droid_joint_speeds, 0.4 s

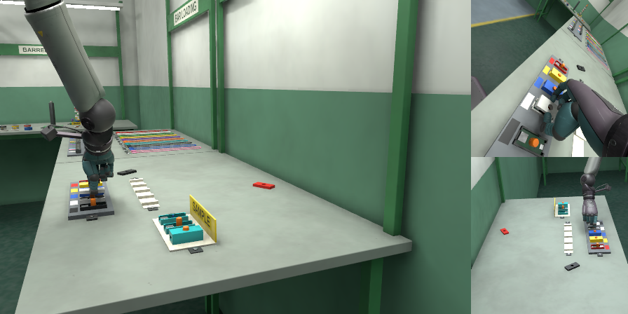R joints -4 54 25 110 36 28 -128, 348 260 28, -1 -1 -100, -44 90 -1, 13, tips 18 27 106, 17 66 108, 6 45 63, -10 42 56, -22 42 51. Torso joints 745. Base. Camera 759 -671 302, -5 98 -19, 100 5 -1

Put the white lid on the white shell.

[0.01, 0.06, 0.01, -0.01, -0.01, -0.04, -0.03, 1.00, 0.000, 0.000, 0.000, 0.000, 0.000, 0.000, 0.000, 0.000, 0.000, 0.000, 0.000, 0.000, 0.000, 0.000, 0.000, 0.000, 0.000, 0.000, 0.000]
